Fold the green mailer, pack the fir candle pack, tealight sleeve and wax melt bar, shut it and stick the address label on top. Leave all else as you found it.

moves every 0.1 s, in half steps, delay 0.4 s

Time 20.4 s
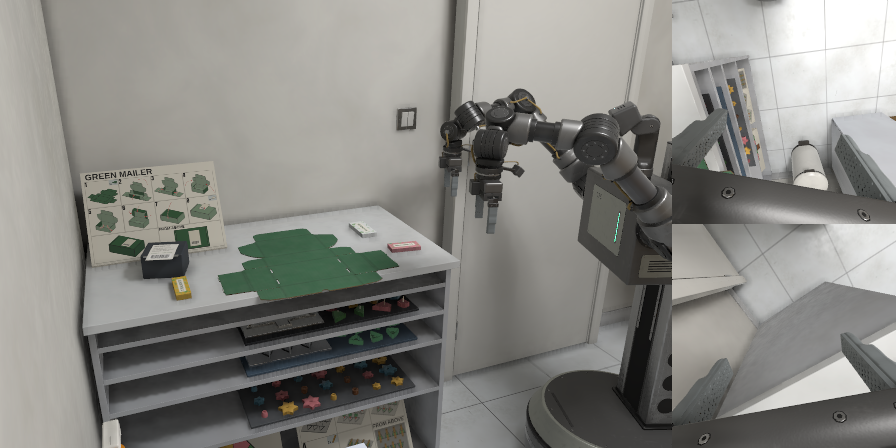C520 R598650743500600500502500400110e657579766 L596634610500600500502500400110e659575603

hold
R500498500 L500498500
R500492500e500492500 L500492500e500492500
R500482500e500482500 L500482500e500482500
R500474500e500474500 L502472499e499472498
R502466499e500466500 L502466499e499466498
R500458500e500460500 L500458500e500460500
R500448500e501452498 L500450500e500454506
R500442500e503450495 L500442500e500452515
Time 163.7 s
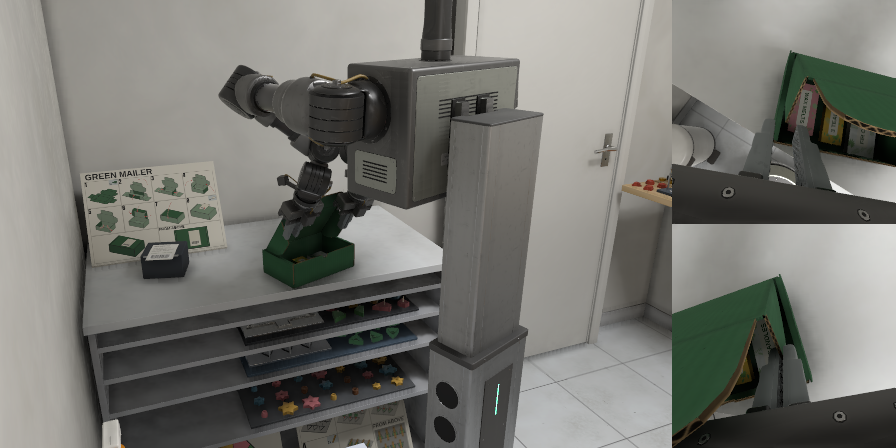C520 R501652658466586538580505560002e536557681 L464644618466585539575499566020e443544599

L486508496532490461540
L488508502535490458540
L486504502540488454529
L485502507543488449500
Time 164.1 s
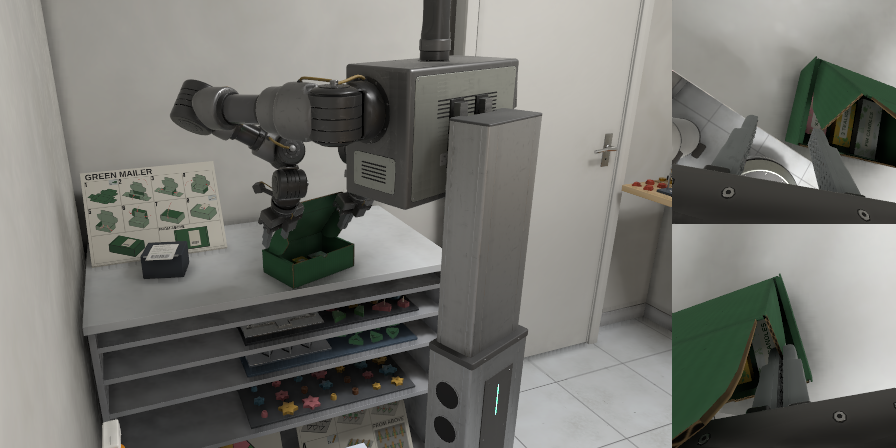C520 R500652658466586538580505560002e536557681 L455644609477585547571481568060e420549576

L489500512543488443500
L498494515541492435500e518530407
L509490516537496430500e516522441
L518484518532500427500e513522467
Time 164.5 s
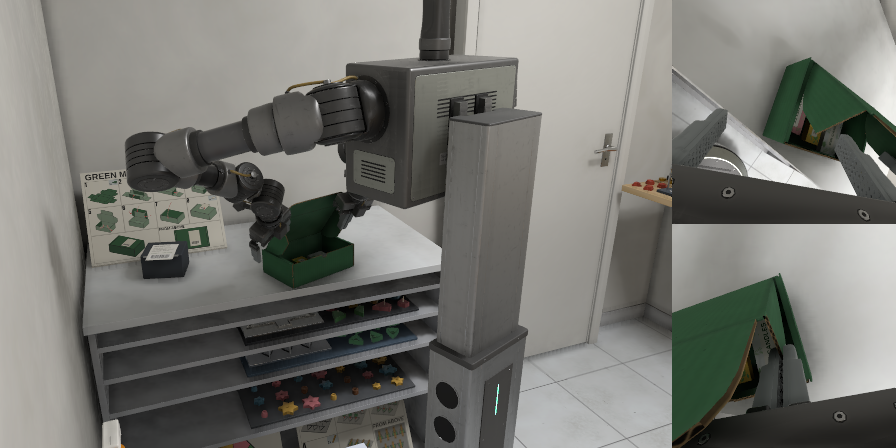C520 R500652658466586538580505560002e536557681 L453647609496577564555448566110e406569529

L524482518527504425500
L527478521523506424500
L529474527521510425500
L526474532517512432500
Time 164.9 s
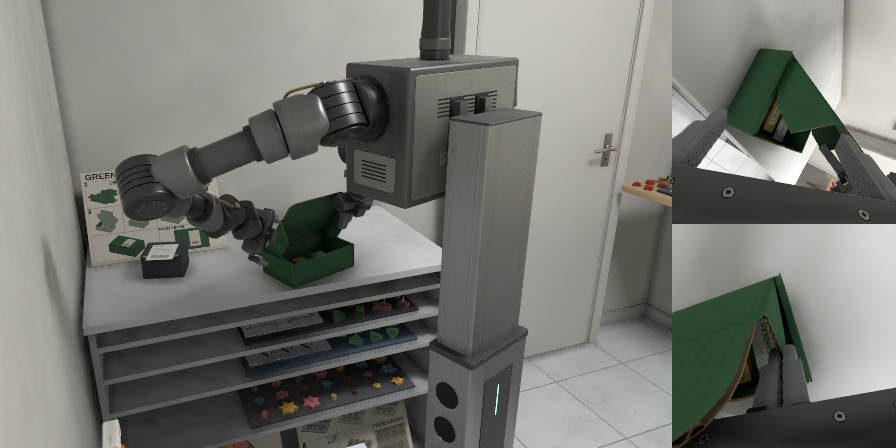C520 R500652658466586538580505560002e536557681 L453645611521555581522417551110e409576508

L521476535512512444500
L514484527507510462500
L507492515
hold
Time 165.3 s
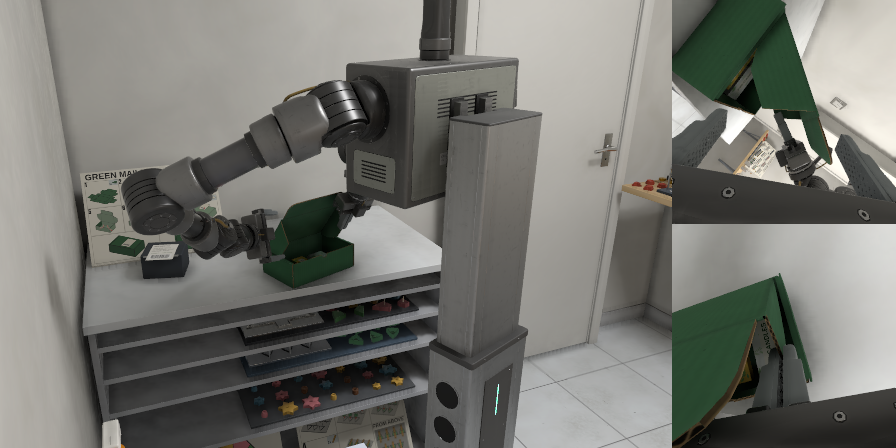C520 R500652658466586538580505560002e536557681 L458641616545525586479410538110e412583507

hold
hold
hold
hold
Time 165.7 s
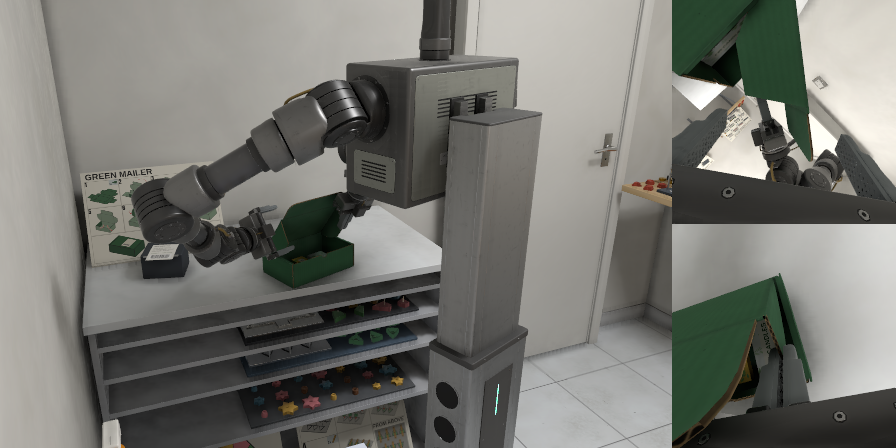C520 R500652658466586538580505560002e536557681 L460638620554510584461415535110e414589512

L501502502
hold
hold
L499500502
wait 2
L512500511
L530500529
L543502537503500503500e506516540
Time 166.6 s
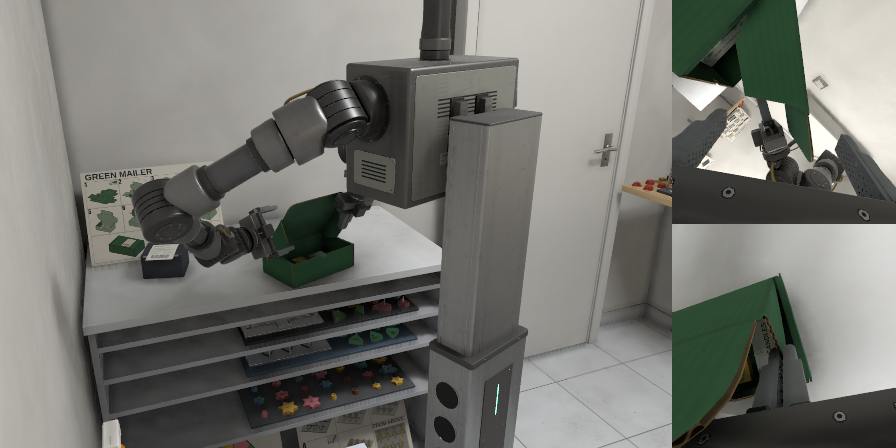C520 R500652658466586538580505560002e536557681 L460638620554510584461415535110e414590512

L546508536504500507500
L536516522508502514500
R501504502499500498518 L522522504512504519500
L508520493512502519500
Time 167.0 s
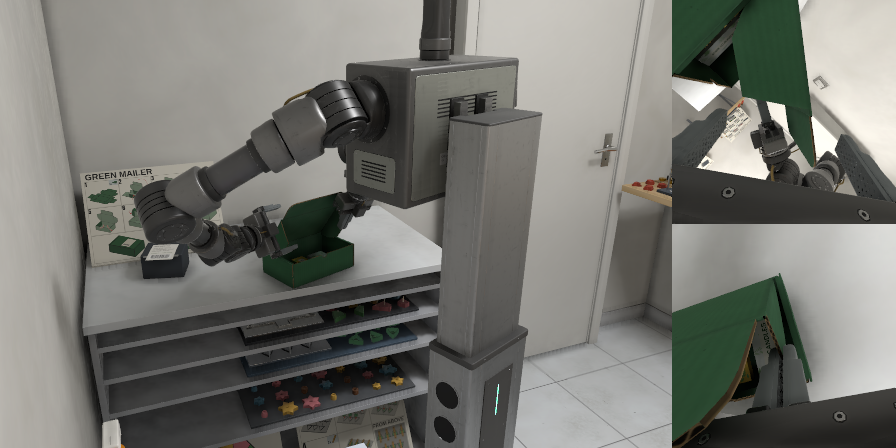C520 R500652658466586538580505560002e536557681 L464638623554510584461415535110e415591514

hold
L501504498
hold
R508490498501496498500
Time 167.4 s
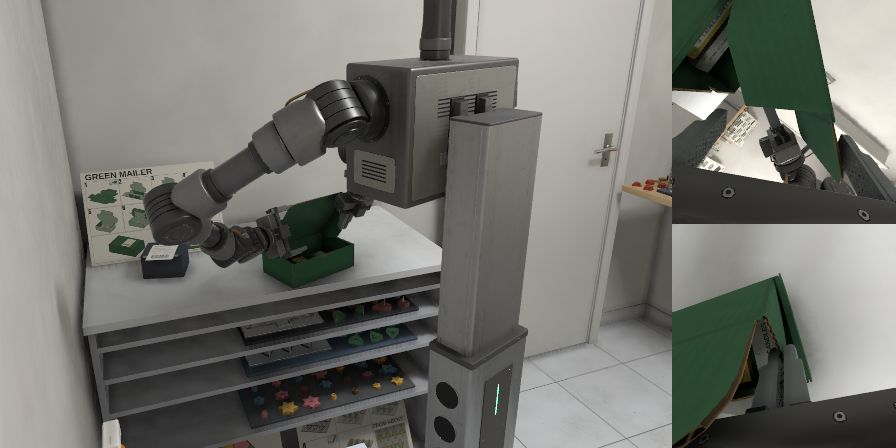C520 R501653658467586538580505560010e536557681 L470641627554510584471409530110e416594520

R515476493503490497500e489470497
R521462487506488498500e474456485
R522456483508490500500
R535462498508494500500
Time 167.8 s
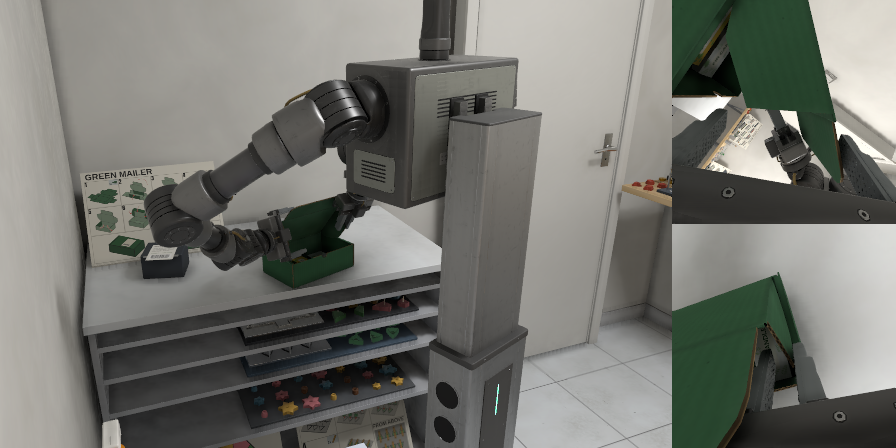C520 R501653658467587538580504560020e536557681 L470642626553510584473408528110e417595520

R552476526
R561490548496508499500
R557500556485520500500
R535506548471536502500
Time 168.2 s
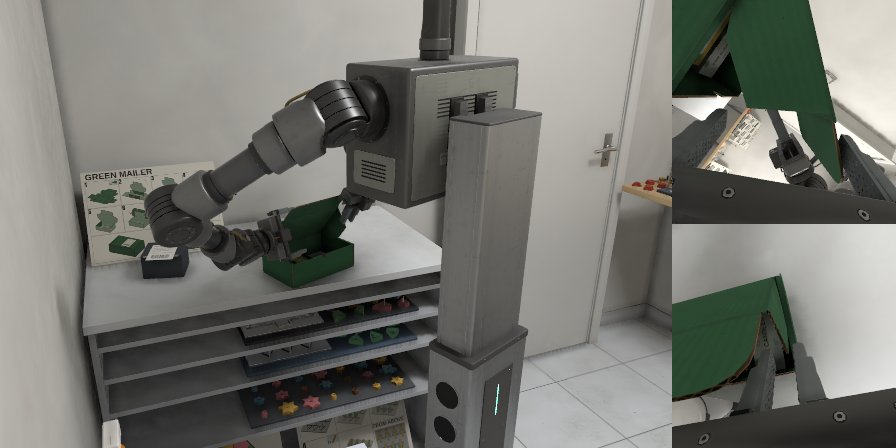C520 R505646656465585538575501566020e532551679 L470642626553510584473408528110e417595520

R514512531461550503500
R493514519455560503500
R486516515452562502500e573502532
R484518515451564502500
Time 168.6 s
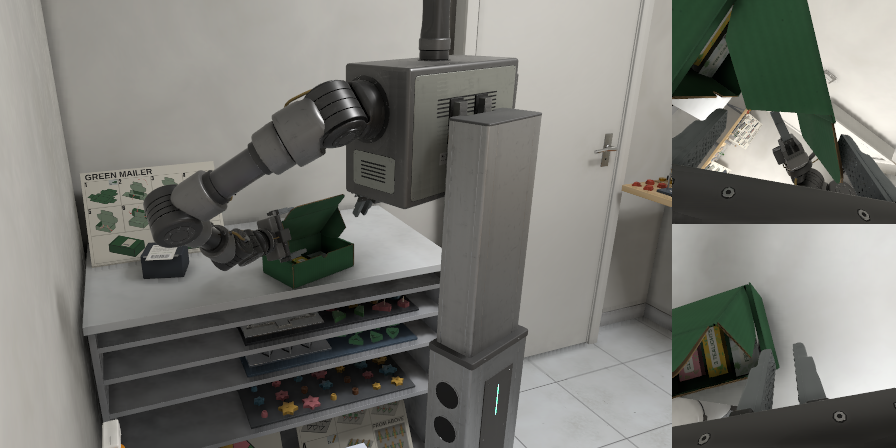C520 R515644664468587537580504559020e542548686 L470642626553510584473408528110e417595520

R486518517451564504540
R486520515451564504540
R483518513451564504540
R478520511451564502540
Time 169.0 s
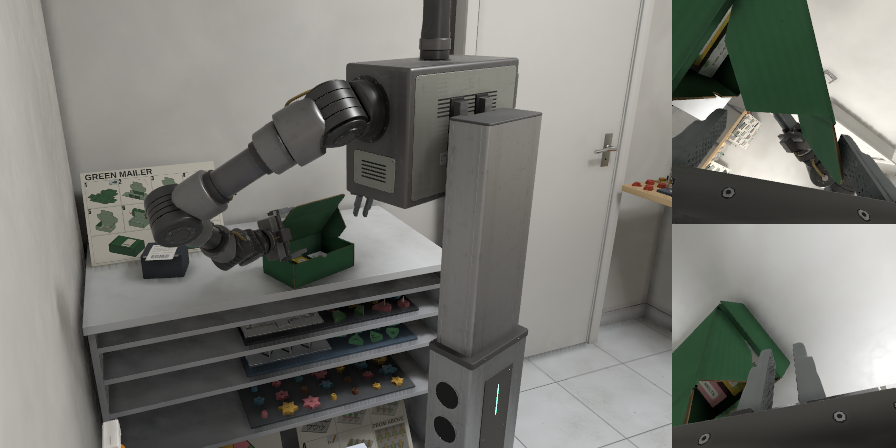C520 R514647669478595520596518520020e560549696 L470642626553510584473408528110e417595520

R473520508451564502540
R468522504453562504538
R465522502453564504500e527544498
R460526491463550503500e502542493 L500500500
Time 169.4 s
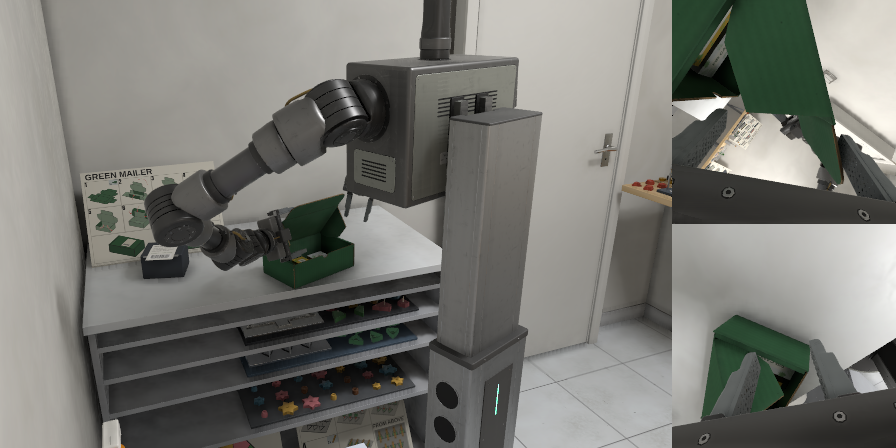C520 R511651671479598497594519471058e572553699 L470642626553510584473408528110e417595520

R452534479480528502500e475540487
R457542475492510502500e464538484
R472546483
R493546496
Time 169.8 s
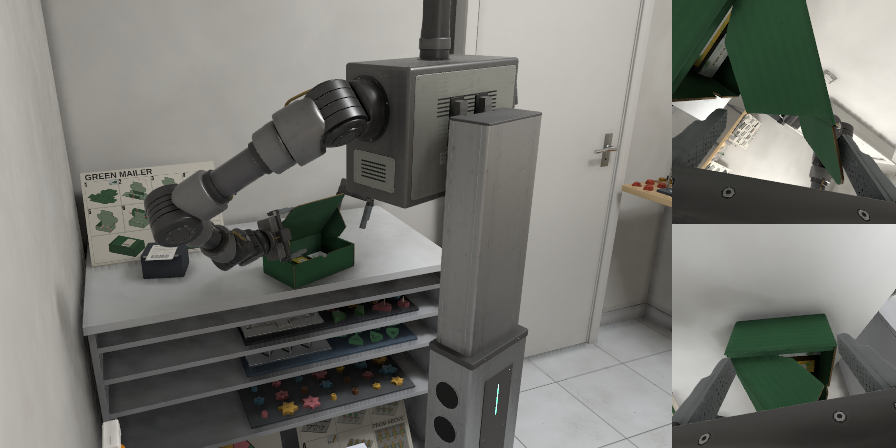C520 R505655672472593476572504430104e578562699 L470642626553510584473408528110e417595520

R502546499
R502536501
hold
hold
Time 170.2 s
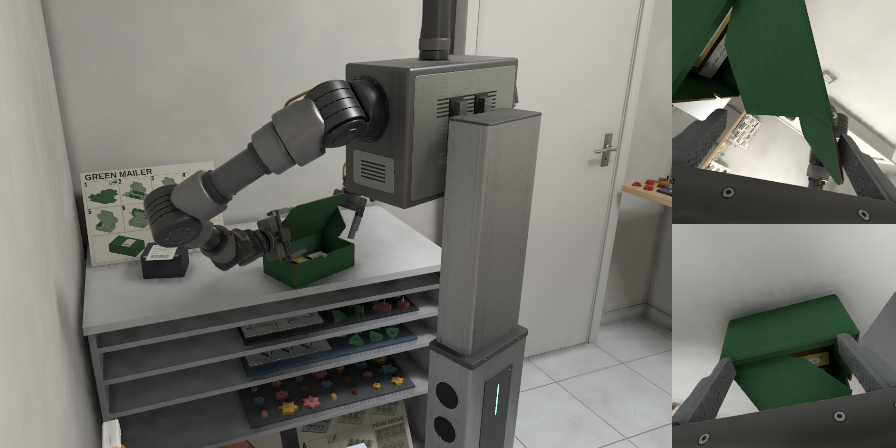C520 R498663669469591473566500425104e573569697 L470642626553510584473408528110e417595520

hold
L494508508508500512500
R505534503 L490512509516498526496
L488514510522500537500
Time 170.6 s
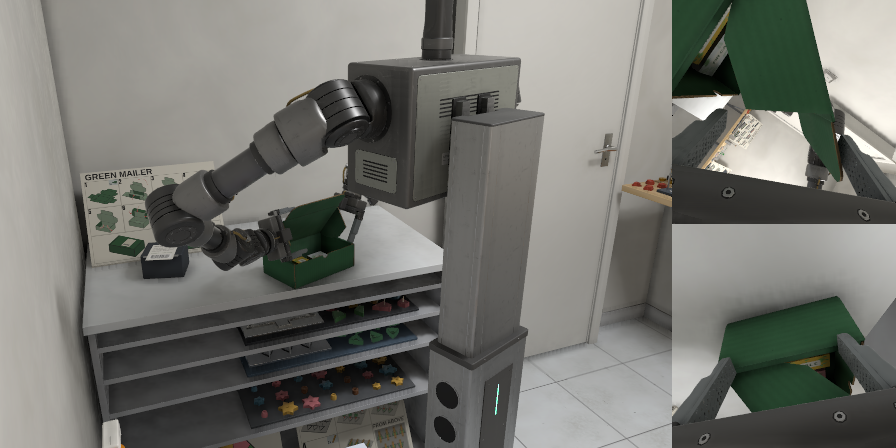C520 R498665669468590471566499425104e572571696 L470642625553510584473408528110e417595520

L486512508523502541491
L491512505522504537500
L499512498518504530491
L503510495516502526500
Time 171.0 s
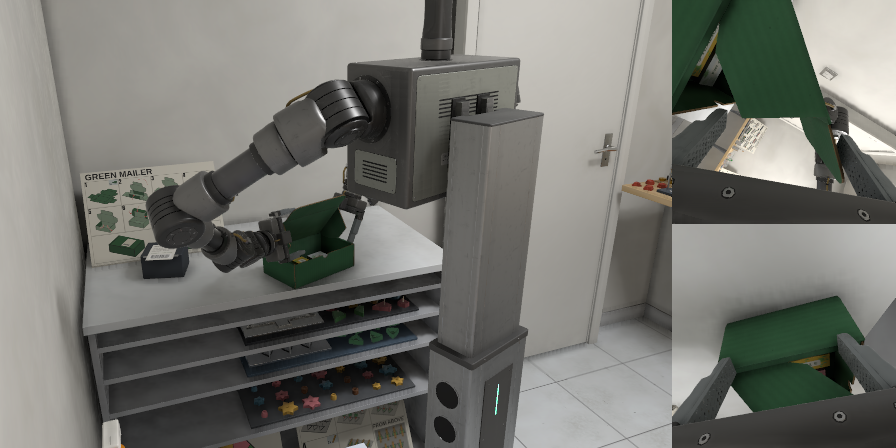C520 R497665669468590470566499425104e573571696 L470643626552510585484404521107e417595521

L500510494514502525490
L500512494514502525490
R504534501507500496500 L498512494513502523490
R504534501510500493500 L499516496513502521485
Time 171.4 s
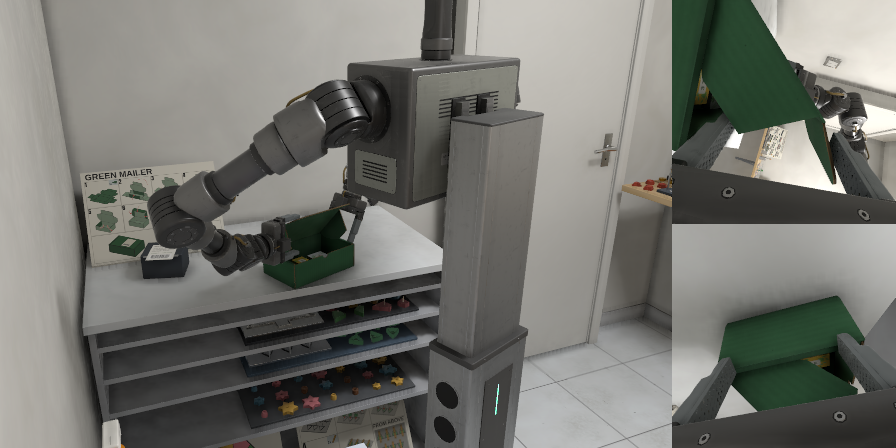C520 R497665669468590470566499425104e573571696 L469645626552510585506401508094e417596521

R505534503512500490500 L498518499510502518486
R505534503514500490500 L497520503506502513500
R505534503514500490500 L494518506502502508492
R505534503514500490500 L492518509e500500513
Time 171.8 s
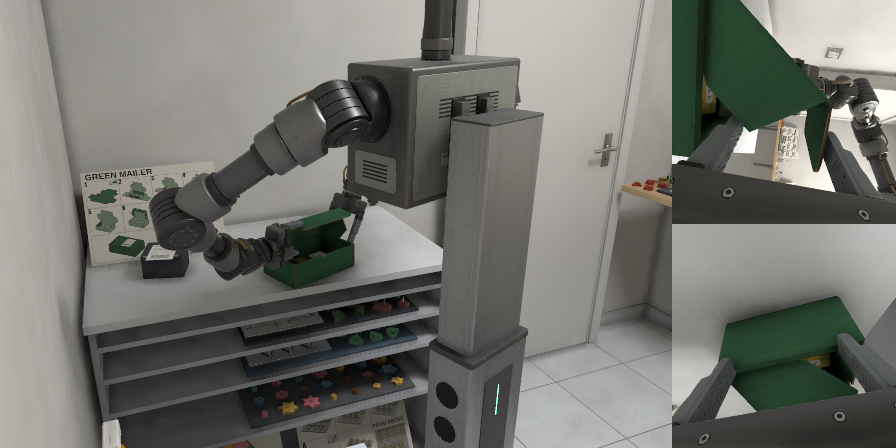C520 R498665669468590471566499425104e573571696 L470647624551510585521402499073e418597521

R505534503514500490500 L491514511498500499500
R505534503512500490500 L491514513494498494500
R505534503510500493500 L491512513491496490500
L493510512
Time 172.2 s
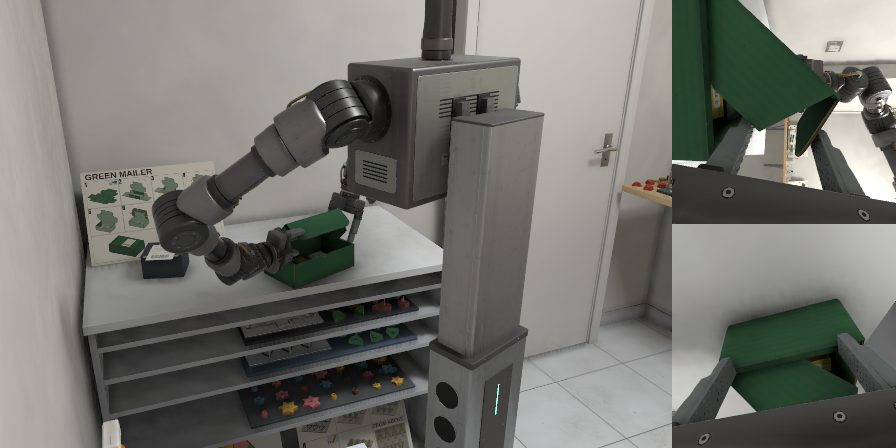C520 R497665669472593475566499425104e570570696 L471650624552509585527404494058e419598522

hold
hold
hold
L489504503486494510500
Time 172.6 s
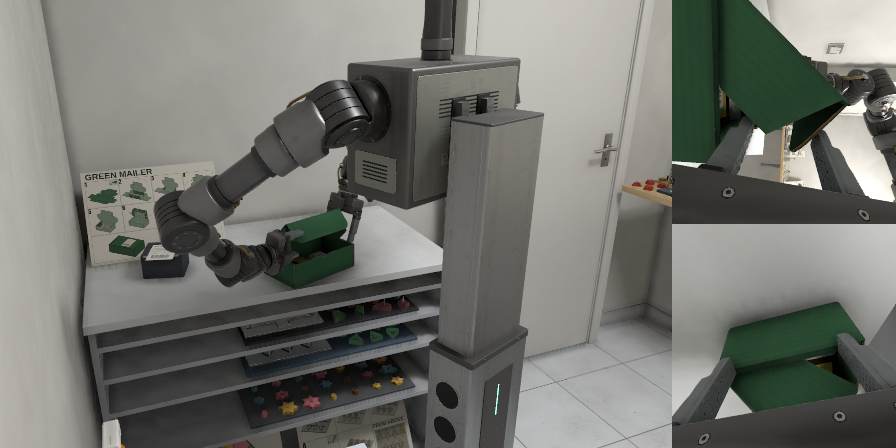C520 R497665669476595478566499425104e567569695 L470651624552509585524403496058e419599523

L480506498476488524503
L475506493473486542500
L472508492478490553500
L471504500499500565500
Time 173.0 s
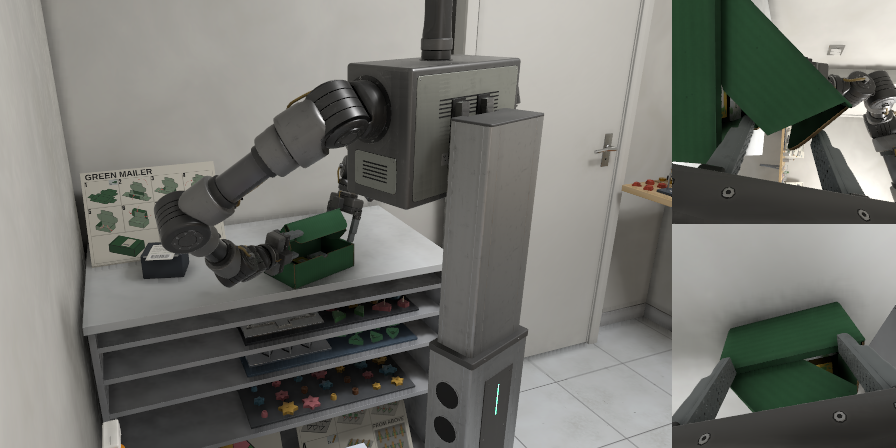C520 R497665669476595478566499425104e566569695 L470652624551510585524403497058e420599523

L472500511518512574506
L474498516530522579500e494488514
L477496520536526579510e495490518
L479490521538528578500
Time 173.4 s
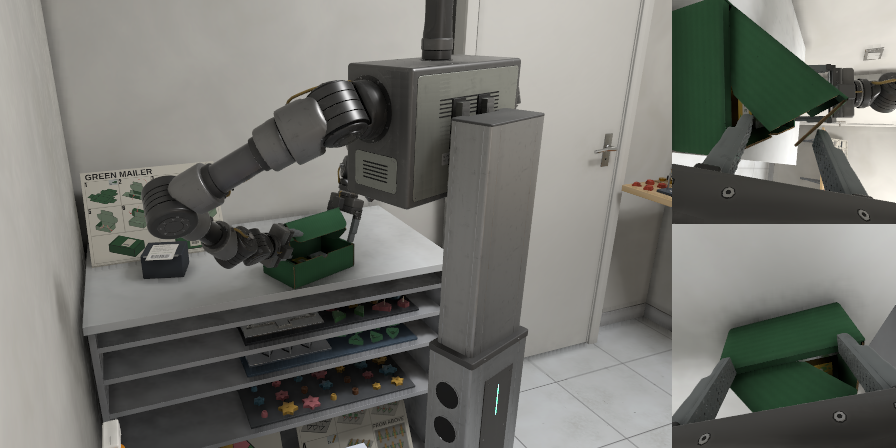C520 R498665669476595478566499425104e566569695 L467652623539534586550414511062e414591521

L484484524540532578510
L487478525540540571500
L492478528538548562500
L498486528527554540500
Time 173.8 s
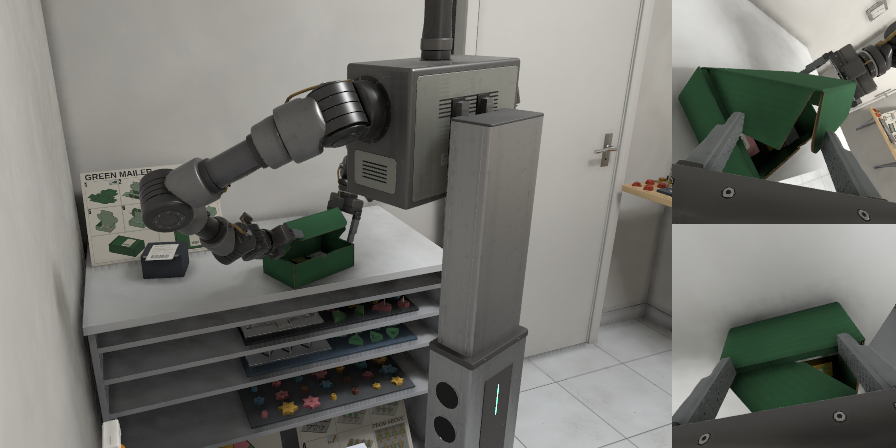C520 R497665669476595478566499425104e566569695 L463650625534534588586451486079e413587523

L506494527515556521500
L504498522504540507500
hold
hold
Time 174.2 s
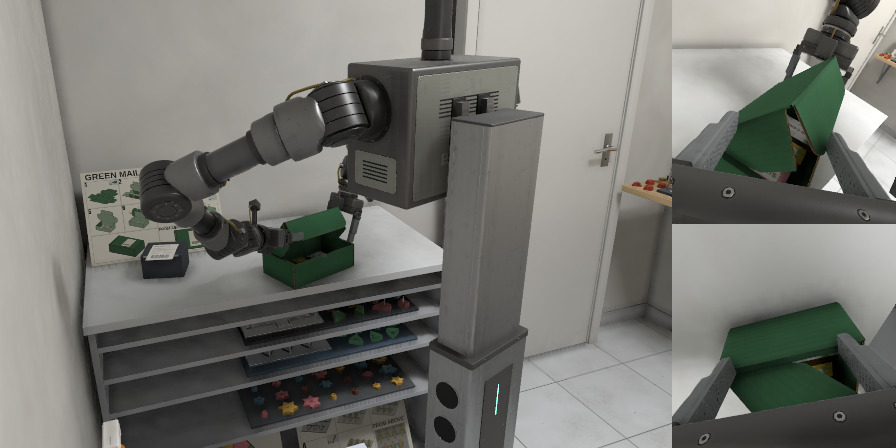C520 R497665669476595478566499425104e566569695 L462646628542528587591495458089e411584527

hold
L499508511501498504492
L502514514504498507487
L502522514507496508500e508514512
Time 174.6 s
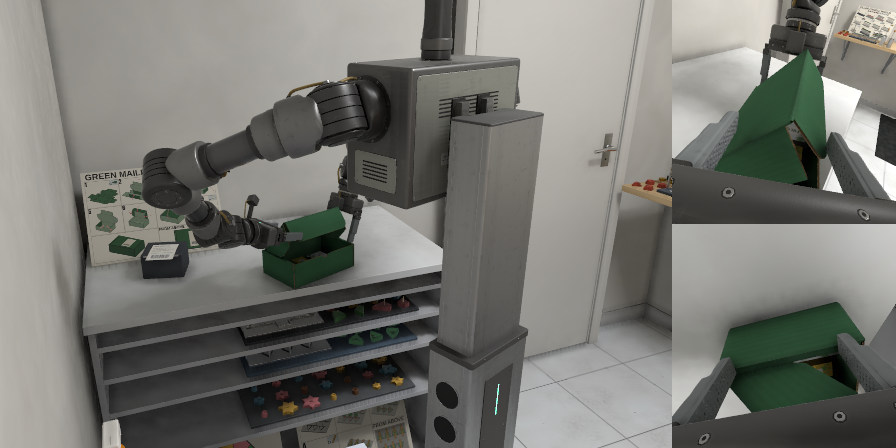C520 R497665669476595478566499425104e567569695 L463645631561527574576507435089e410580536

L498528513507492510500
L495532512505490509500
L498536509504492505500
L500536506
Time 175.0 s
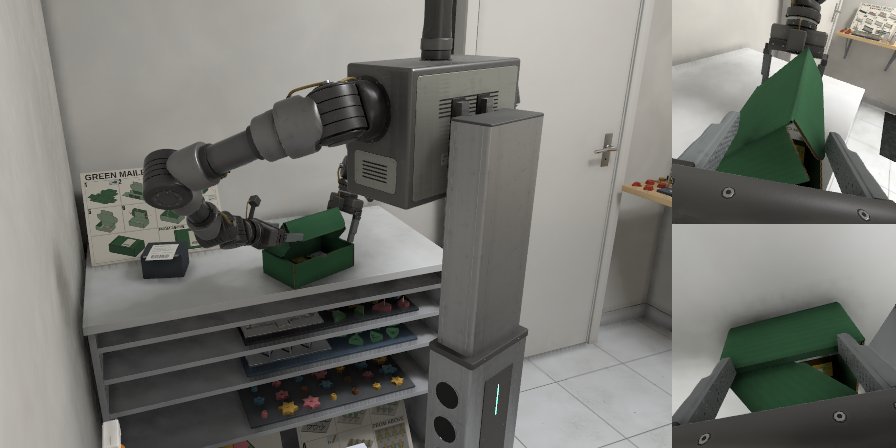C520 R497665669476595478566499425104e567569695 L464646631560527575576510436079e411580536

L501540504
L502538501496502499500
L506536498493504498500
L508528493493506496500
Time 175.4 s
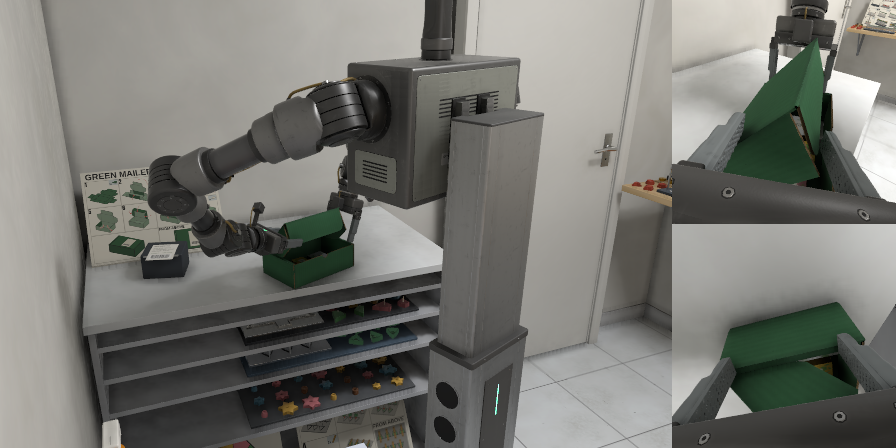C520 R497665669476595478566499425104e566569695 L463650633555526579578517440077e413584537

L513524488492508494500
L521522479489510491500
L527522471486512488500
L527528473486510488500
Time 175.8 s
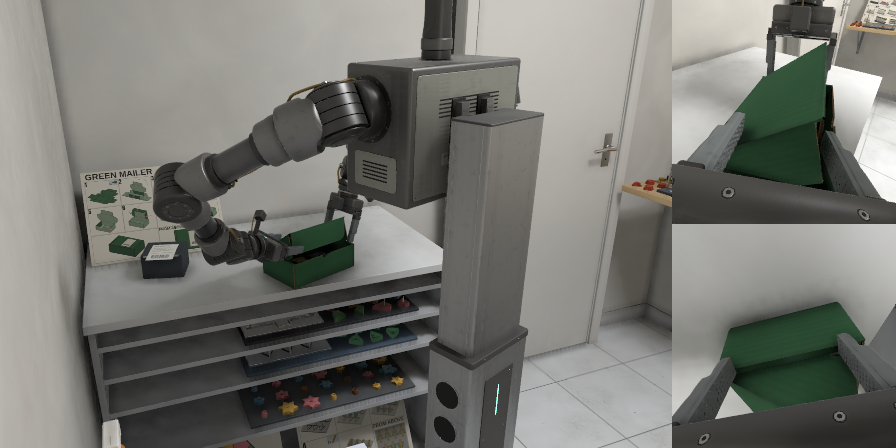C520 R497665669476595478566499425104e566569695 L464655632556526579577519439077e415588538

L519534482488506489500
L510534493
L504528499
L500524500
